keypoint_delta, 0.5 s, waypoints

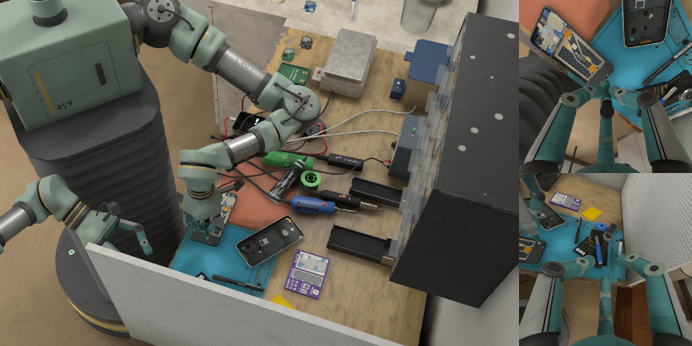R -250 1118 552, 78 50 -38, -51 15 -85, 36, tips 0 -26 146, 23 13 147, -22 12 146. L -114 1165 671, 0 100 -1, 82 0 -58, 6, tips 0 14 146, 9 -5 146, -8 -3 146. Base. Camera 1259, 1 82 58, 100 -1 0

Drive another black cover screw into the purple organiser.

R500500500503500504499501496t500501500i499500499m501500500 L498503497521501549478501452t500467476i469523471m529522472 B500500500
